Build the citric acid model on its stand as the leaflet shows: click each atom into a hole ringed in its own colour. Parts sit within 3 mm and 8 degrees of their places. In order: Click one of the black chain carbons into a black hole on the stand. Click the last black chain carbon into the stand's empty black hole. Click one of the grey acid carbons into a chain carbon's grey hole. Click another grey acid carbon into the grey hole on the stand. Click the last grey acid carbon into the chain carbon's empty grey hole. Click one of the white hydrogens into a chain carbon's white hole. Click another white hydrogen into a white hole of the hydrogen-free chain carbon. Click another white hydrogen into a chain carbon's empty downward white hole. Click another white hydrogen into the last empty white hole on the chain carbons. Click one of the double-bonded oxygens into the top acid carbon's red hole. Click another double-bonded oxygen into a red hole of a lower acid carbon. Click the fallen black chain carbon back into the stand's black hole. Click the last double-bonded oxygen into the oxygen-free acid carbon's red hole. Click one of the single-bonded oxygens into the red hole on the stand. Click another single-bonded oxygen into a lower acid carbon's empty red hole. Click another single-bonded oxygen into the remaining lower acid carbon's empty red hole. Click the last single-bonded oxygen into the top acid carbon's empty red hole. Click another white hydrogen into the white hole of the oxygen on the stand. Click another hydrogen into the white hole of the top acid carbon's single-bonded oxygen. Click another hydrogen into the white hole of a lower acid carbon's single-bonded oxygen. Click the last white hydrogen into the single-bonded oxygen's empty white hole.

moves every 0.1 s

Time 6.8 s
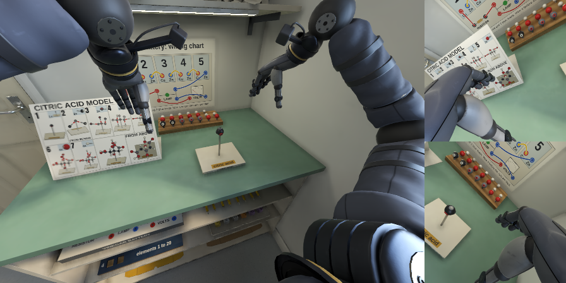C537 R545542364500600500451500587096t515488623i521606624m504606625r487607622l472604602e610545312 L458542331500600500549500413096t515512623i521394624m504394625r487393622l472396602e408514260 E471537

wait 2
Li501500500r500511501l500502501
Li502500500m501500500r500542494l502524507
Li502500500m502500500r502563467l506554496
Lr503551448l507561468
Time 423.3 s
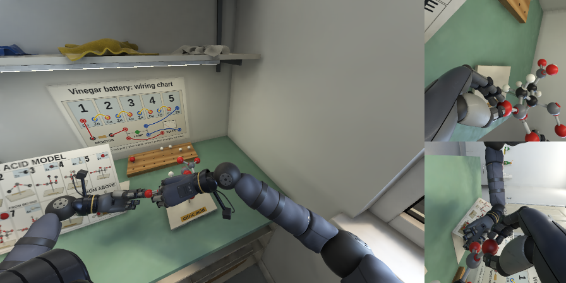C533 R463599321438559551428482433022t516528624i524566625m506564626r490543556l478542551e576595281 L436614332599487501491426433004t515462625i524444625m507442626r490460566l479461560e392612235 E522533

R500501502e502493503
Re501496502 L502499499m499502500
R500500499 Lt501495499i499503499m499503499l500500499
Lt501494498r500500498l500500498
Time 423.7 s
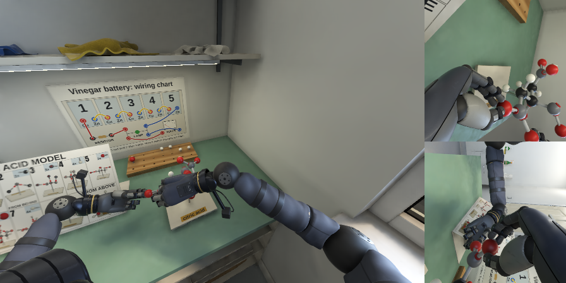C533 R463599322438560551428483433022t516528624i524566625m506564626r490543556l478542551e577593281 L436614332599487501491426433004t515462624i524444625m506443626r490460566l479461560e392612235 E522533

Lm500504498l500500497
Lr500500498
Lr500499498
L502499500
R501499499
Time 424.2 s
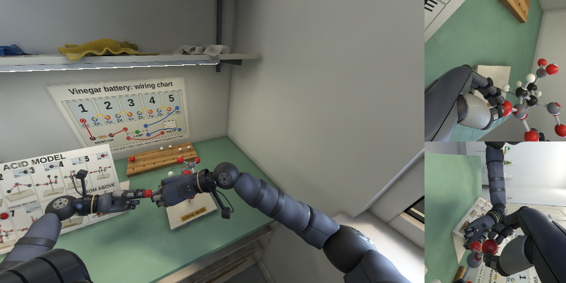C533 R463599322438559551428483433022t516528624i524566625m506564626r490543556l478542551e577593281 L436614332599487501491426433001t515461623i523446624m506442625r490459563l478461557e392612235 E522533

hold
hold
R501500500
hold
R501501501t501517495i499491497m500492496r500500501l501500501
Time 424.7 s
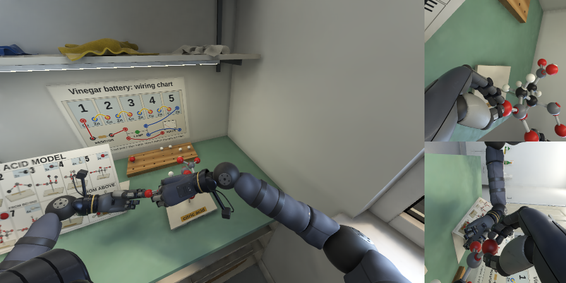C533 R463599322438559551428483433022t516528624i524566625m506564626r490543556l478542551e577593281 L436614332599487501491426433001t515461623i523446624m506442625r490459562l478461557e392612235 E522533

R501502502499500502500t502527490i498486495m500487494 L503499499
R500503503499500503500t503531488i498484495m500485493 L504499499
R500504503499501503500 L504498499
R500504503500501502500r500500499 L505498499
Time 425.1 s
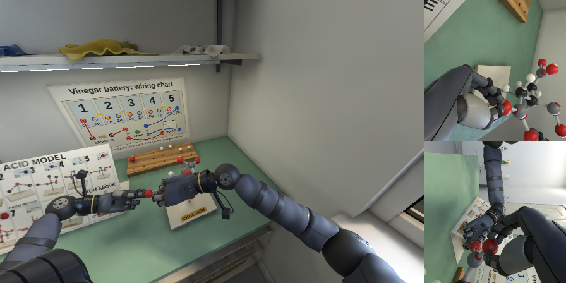C533 R463600323436558551428479434020t516529624i525564625m507564625r490543557l479542552e577595281 L436614333599488501492426433001t516460623i523446624m506442625r490459562l478461557e392612235 E522533

Rl500500499
Rm499484493
hold
hold
R499505505e498498502 L507498499
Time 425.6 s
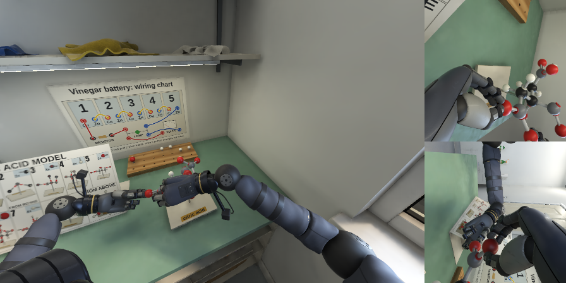C533 R463600323436557551428479434020t516530624i525564625m506564625r490543556l478542551e577596280 L436614333599488502492426433001t516460623i523446624m506442625r490459562l478461557e392612235 E522533

R499507507501499499500e498495503 L508497498
R499507507 L509497498
hold
hold
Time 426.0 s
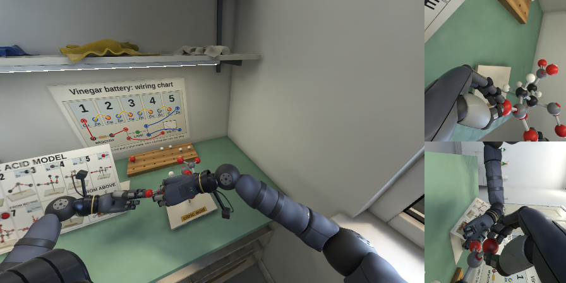C533 R463600323435557551429479433019t516530624i525564625m506564625r490543556l478542551e577594281 L436614333599488502493426433001t516459622i523445625m506441625r490459562l478461557e392612235 E522533

R499507508500500498500 L509497499
R499507509501500498500e497493505 L510496499
Re498494504
R499508509
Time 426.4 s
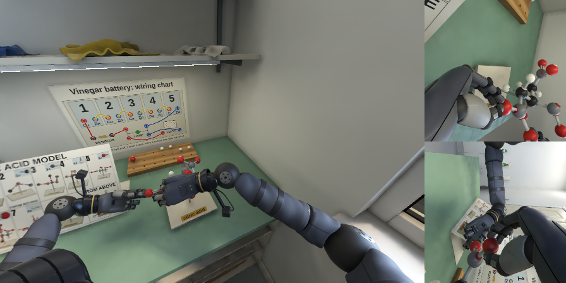C533 R463600324436558550429481432019t516530624i525564625m506564625r490543556l478542551e578592282 L436613333599488503493426433001t516459622i523445625m506440625r490459562l478461557e392612235 E522533

Lt500498500
hold
hold
R499508509500500499500 L511497499
R499508510e497495503
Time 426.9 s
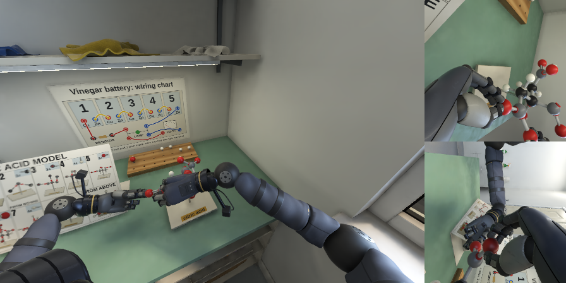C533 R463600324435558550430481431019t516531624i525565625m506564625r490543556l478542551e578592283 L436613333599488503493426433001t516458623i523445625m506440626r490459562l478461557e392612235 E522533

L512498499
R500508510
hold
hold
R500507508 L510498499
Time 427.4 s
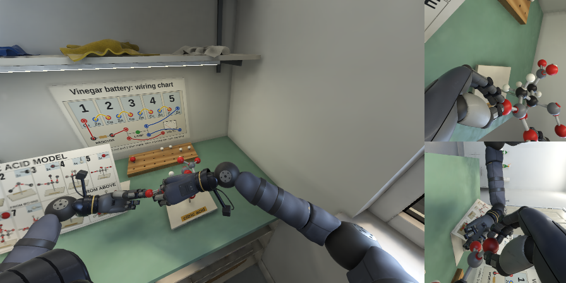C533 R463600324435558550430481431019t516531624i525565625m506565625r490543556l478542551e578591283 L436614333599488503493426433001t516459623i523445625m506440626r490459562l478461557e392612235 E522533

R501505505 L508498499
R501503503 L506498500
R501501501 L505499500
R501500499 L503499500
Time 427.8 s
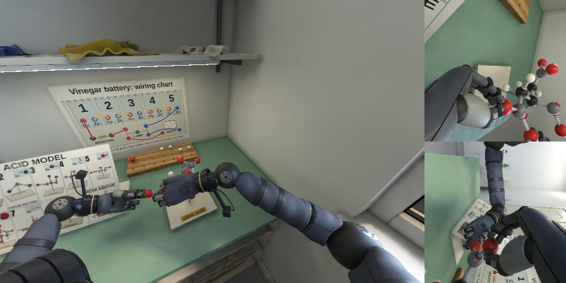C533 R463600323436558550430481432019t516531624i525565625m506565625r490543556l478542551e579590282 L436614332599488502492426433001t516459623i523445625m506441626r490459562l478461557e392612234 E522533

R502498497 L502499500
hold
L502499499
Ll500499499
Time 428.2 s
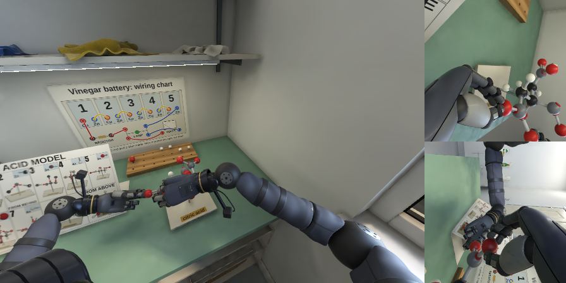C533 R464599322436558550429481432019t516531624i525564625m506564626r490543556l478542551e579589282 L436614332599487501491426433001t516460623i523446624m506442625r490459562l478461557e392612234 E522533

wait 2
Lr500500499
R500500500t503534485i496483494m499482492
R499502502501500500500t503535484m499481491 L504498499
R499503504501499499500i497482494 L505498498
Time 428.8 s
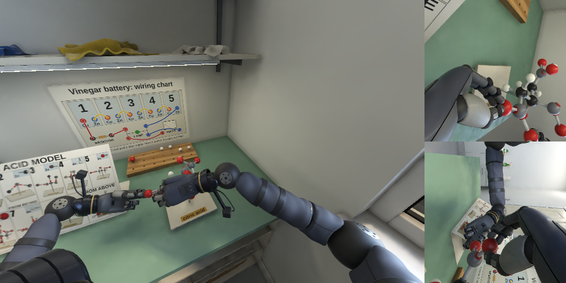C533 R463599323436558551429482432019t516531624i524565625m506564626r490543556l478542551e579590282 L436614332599488501492426433001t516460623i523446624m506441626r490459562l478460556e392612234 E522533

R499504505i497481493 L506498498
R498506507501499499500 L508498498
R498508508501499498500e495496503 L509497498
R497510510e495492505 L511497498
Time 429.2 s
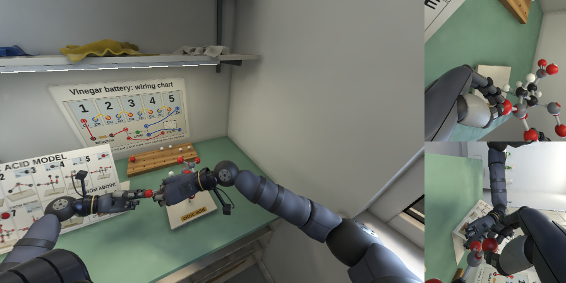C533 R463600324436559550431484430019t517532623i525566625m506565626r490543556l478542551e578589284 L436614333599488502493426433001t516458623i523445625m506440626r490459562l478460556e392612235 E522533

R497511512e495494504 L512497498
R498511513501500499500e494497503 L513497499
Re494500502
hold
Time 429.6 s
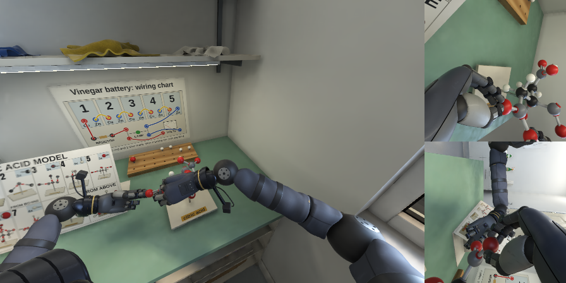C533 R463600325436559549431485429019t518532623i525566625m506565626r490543556l478542551e579586285 L436614333599488503493426433001t516458623i523444625m506440626r490459562l478460556e392612235 E522533

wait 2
R499508509 L511497499
R500506506 L509498500
R501504504t502532485i496480493m499481491 L507498500r500500501
R501501501 L505498499
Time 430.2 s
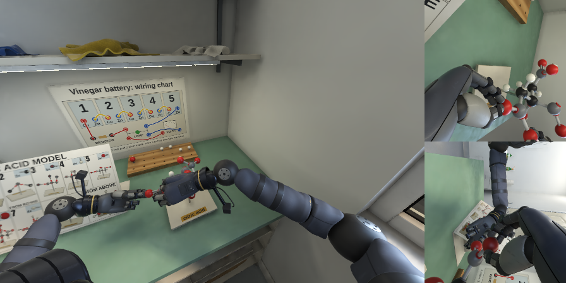C533 R463600324436559550431485429019t517532623i525567625m505565626r490543556l478542551e579585285 L436614332599488502492426433001t516459623i523445625m506441626r490459562l478460556e392612234 E522533

R502499499 L503499500
R501498497500501500500 L502499500
R501498497t503531486 L501499499
hold
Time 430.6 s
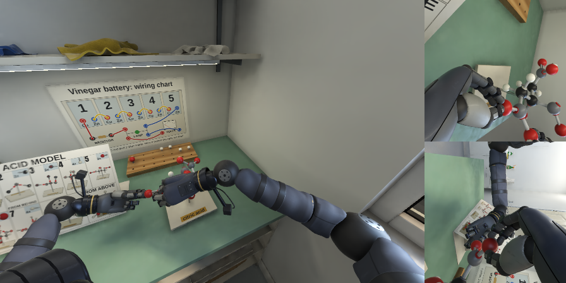C533 R463599323437559550430485430017t516533623i524566625m504564626r490543556l478542551e580584284 L436614332599488501491426434001t516460623i523446624m506442625r490459562l478460556e392612234 E522533

Lr500500499
hold
Rt503524491i498486496m501487494
Rt501507498i500497499m501496498 L499500500
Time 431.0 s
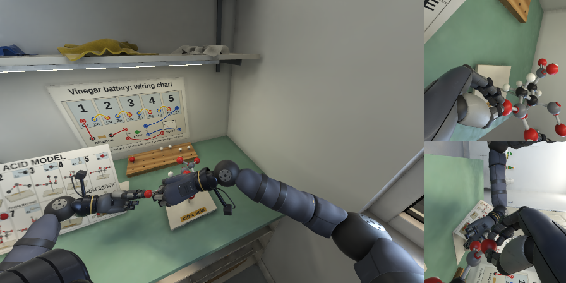C533 R464599322437559551430485430014t516535623i524564625m504563625r490543556l478542551e580584284 L435614332599488501492426433000t516459623i523446624m506442625r490459562l478460556e392612234 E522533

Rt500497500i500503500m500502500 L497501502
Rt500496500i500504500m500503500 Lt499505502i501498501m500499501r500502503l501501503
Rt500495500i500505500m499505500
Rt500495500i500505500m499505500 L499500500
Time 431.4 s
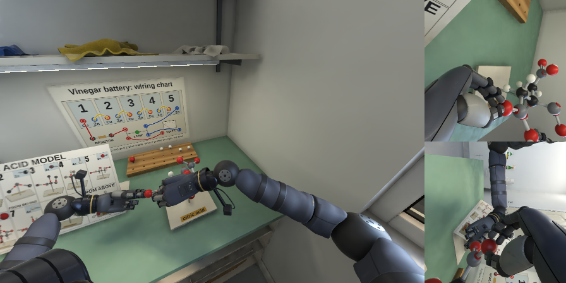C533 R463599322437559550430485430022t515530623i524568625m504566625r490543556l478542551e580584284 L435614332599487501491426433002t515461624i524445625m506444625r491461564l479461558e391612235 E522533

Rt500489501i500506500m501508500r500500503l500499504 Lr500500502l500500501
Rt500491501m502506500r500499504l500499503 Ll500500501
Rt500494501r500498507l501498505 Lr500499501
R503497498m502501500l500500503 L497502499500500501500
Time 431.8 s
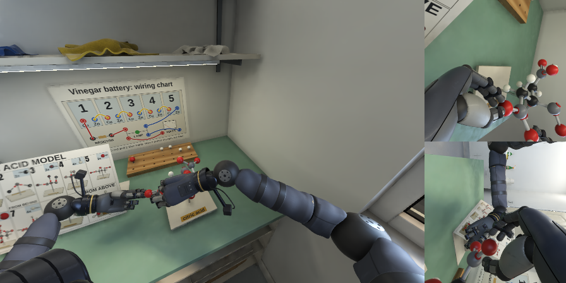C533 R463599322437559550430485430038t515521624i524573625m505573625r490542560l478540554e580584284 L435614332599487501491426433004t515463625i524444625m506444625r491461566l479461559e391612235 E522533

R508493494r500500503l500500503 L491504497501500503500
R512490491r500500502l500500503 L495512495502499508500
R512490490r500500502l500500502 L507523493502499515500
R512491489501499499500 L519529504502499520500t500508500i500492500m500492500
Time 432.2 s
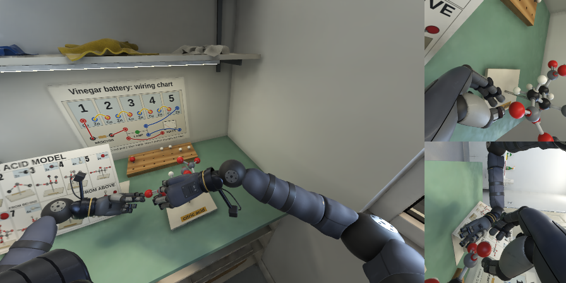C533 R467596319437559550430485430039t515520624i524574625m506573625r490541564l478540558e585583283 L434620331600500501501427432004t515463625i524444625m506444625r491460566l479461560e391611232 E522533

R515493487502498499500r500499501l501499501 L524529524502499523500t500516500i500483500m500484500
R515497486502497499500r500499501l501499501 L522522543502498525500t500517500i500483500m500483500
R514500486502497498500 L516511556500498526500
R512501487502498498500e513495495 L506502561498497527500
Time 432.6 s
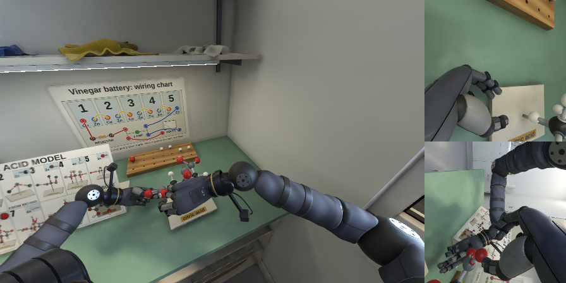C533 R473594313436559550432489427039t515520624i524574625m506573625r490540566l479539559e591582281 L442631347594535503527433431038t515479625i524427625m506426625r491460566l479461560e384606250 E522533

R509501489502498498500e511495496 L494498562497495528500
R506501492e507498497 L485495555496493527500
R504501496 L478493544497492523500
R502500498 L476493535497492520500
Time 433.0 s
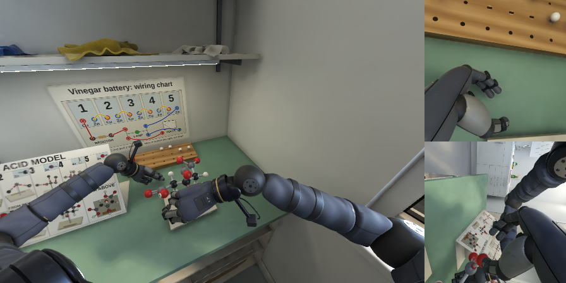C533 R476594310437559550433492426039t515520624i524574625m506573625r490540566l479539559e594580279 L438631368576565507553444436041t515481625i524426625m506425625r491460566l479461560e379588278 E522533

L472492533497492520500e509487533
R500500499 L467489535498490523500e521512532
L466489536497489524500e528519534
L465488536496488525500e530510539
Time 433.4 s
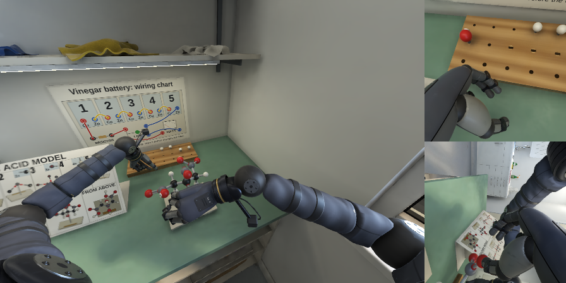C533 R477595309437559550433492426039t515520624i524574625m506573625r490540566l479539559e595580279 L422628386547588513579465449041t515481625i524426625m506425625r491460566l479461560e386588293 E522533

L464486536496487526500
L464485534495486527500
L464486531494486526500
L466488525494486524500
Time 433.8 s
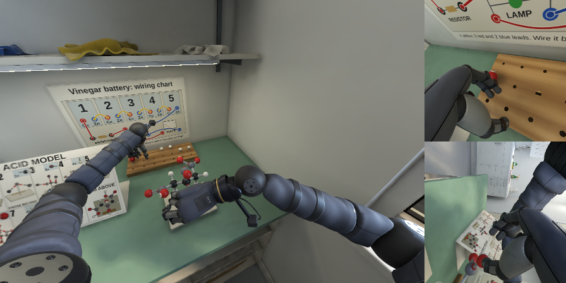C533 R477594309437559550433492426039t515520624i524574625m506573625r490540566l479539559e595580279 L403621400508599511595496468041t515481625i524426625m506425625r491460566l479461560e401587310 E522533

L469491519494487521500
L473495512494489517500
L478500506495491514500
L485504502496493510500
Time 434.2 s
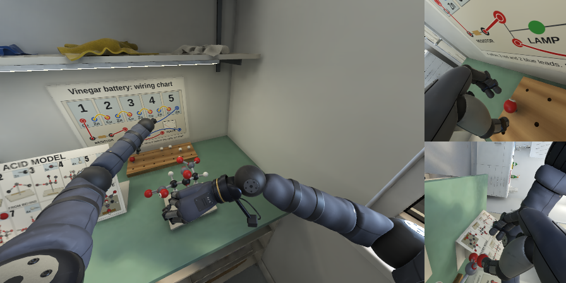C533 R477594309437559550433492426039t515520624i524574625m506573625r490540566l479539559e595580279 L390618406480598501597520485041t515481625i524426625m506425625r491460566l479461560e413582321 E522533

L492506501497495507500
hold
hold
hold
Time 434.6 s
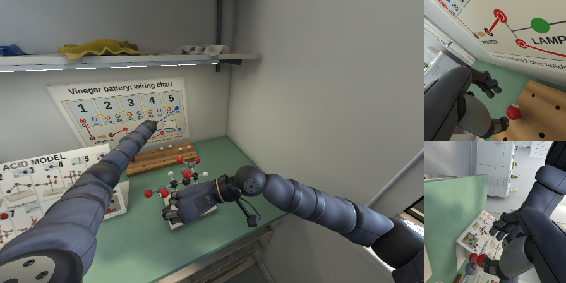C533 R477594309437559550434492426039t515520624i524574625m506573625r490540566l479539559e595580279 L387620406474597497596525488041t515481625i524426625m506425625r491460566l479461560e417582323 E522533

L500500499
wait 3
R500500500
hold
hold
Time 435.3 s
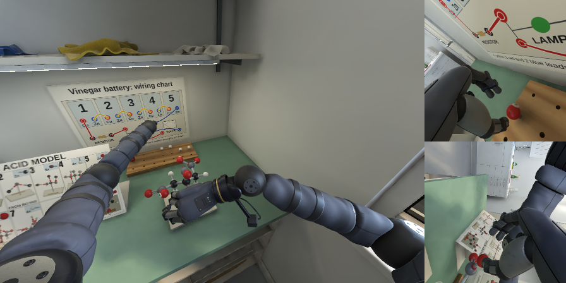C533 R477594310437559550434492426039t515520624i524574625m506573625r490540566l479539559e595580279 L387620406474597497596525488041t515481625i524426625m506425625r491460566l479461560e417582323 E522533

L499509500
L498518501499500500500
L497520501
L497517500
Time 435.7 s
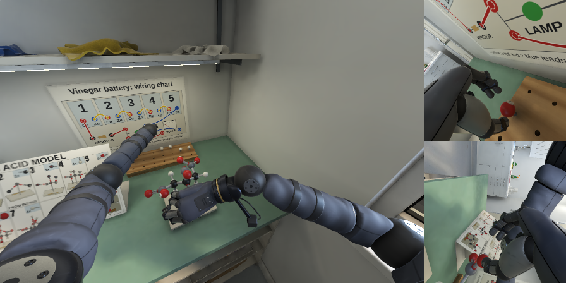C533 R477594310437559550434492426039t515520624i524574625m506573625r490540566l479539559e595580279 L386626406474597496596525488041t515481625i524426625m506425625r491460566l479461560e419583323 E522533

L498515499
L499513499
L499508500
hold
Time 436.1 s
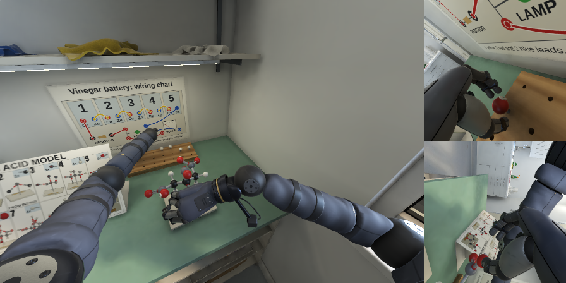C533 R477594310437559550434492426039t515520624i524574625m506573625r490540566l479539559e595580279 L386631406474597496596525488041t515481625i524426625m506425625r491460566l479461560e420585323 E522533

hold
Lt500493500i500504500m500504500
Lt500492500i500505500m500505500
Li500505500m500505500
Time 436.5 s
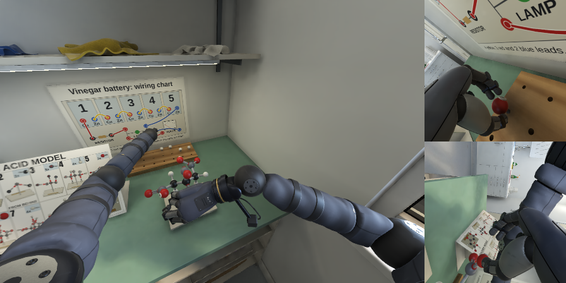C533 R477594310437559550434492426039t515520624i524574625m506573625r490540566l479539559e595580279 L386631406474597497596525488031t515475625i524430625m506429625r491460566l479461560e420585323 E522533

Lt500494500i500505500m500505500
Lt500495500i500505500m500505500
Lt500495500i500505500m500505500
Lt500500499i499500500m500502500
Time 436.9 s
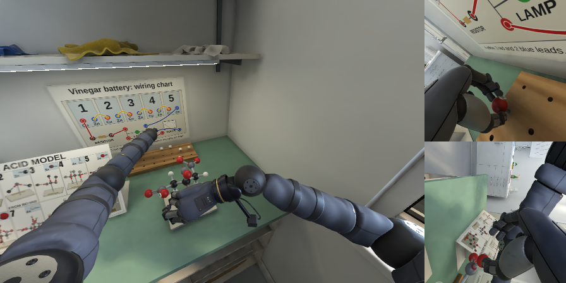C533 R477594310437559550434492426039t515520624i524574625m506573625r490540566l479539559e595580279 L386631406474597497596525488023t514472625i524434626m506433626r491460566l479461560e420585323 E522533

Lt501494498i499502499m500502499
Lt501489497i499504499m500503498r499500497l500500497
Ll501500497
Lm500504499r500500497
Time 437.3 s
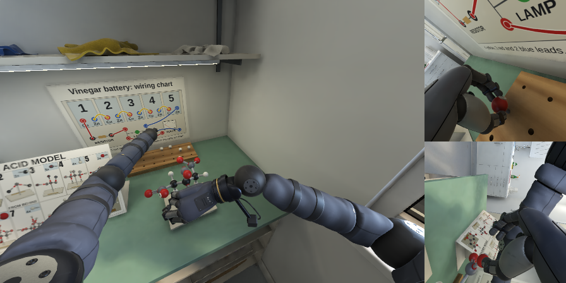C533 R477594310437559550434492426039t515520624i524574625m506573625r490540566l479539559e595580279 L386631406474597497596525488022t515471624i524433626m506433625r490460564l479461557e420585323 E522533

Lt501491498i500505499r500500497l501499497
hold
Lr500500497l500500498
Lr500499497l500500498
L500499500
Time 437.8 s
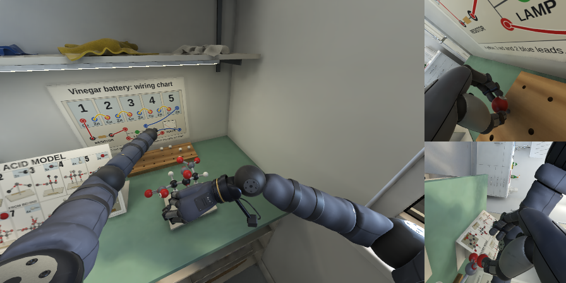C533 R477594310437559550434492426039t515520624i524574625m506573625r490540566l479539559e595580279 L386631406474597497596525488022t515471624i524434626m506433625r490460559l479460554e420585323 E522533

L500492500r500499498l500499498
L500485500
L500481500r500499498l500499498
L500482499
